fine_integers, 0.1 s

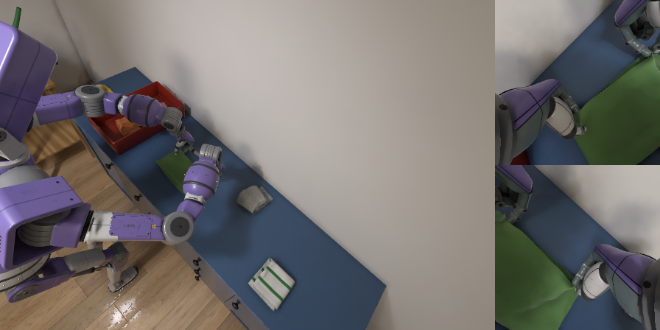R 558 -244 34, -42 -5 -91, 90 9 -42, 0, tips 6 40 121, 18 47 120, 6 45 70, -10 42 64. L 558 -54 34, -41 7 -91, -89 16 42, 13, tips 15 -27 124, 16 -65 125, 6 -44 71, -10 -40 64. Base. Camera 180 -614 1000, 49 26 -83, 67 -73 16
55800,-24409,3360,-18931,-20856,4650,0,643,4007,12089,1817,4682,11971,634,4486,7042,-993,4193,6368,55838,-5448,3399,18088,-21686,-4718,1323,1541,-2654,12448,1556,-6539,12528,644,-4416,7073,-1017,-3975,6369,0,0,0

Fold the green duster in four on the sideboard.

55818,-24416,3445,-18958,-20884,4587,3479,2043,1207,12289,1317,8582,12371,634,4486,7242,-993,3993,6568,55852,-5450,3393,18136,-21741,-4637,1858,1435,-2310,12443,1456,-6939,12528,643,-4340,7208,-1020,-3973,6635,19,2,-1
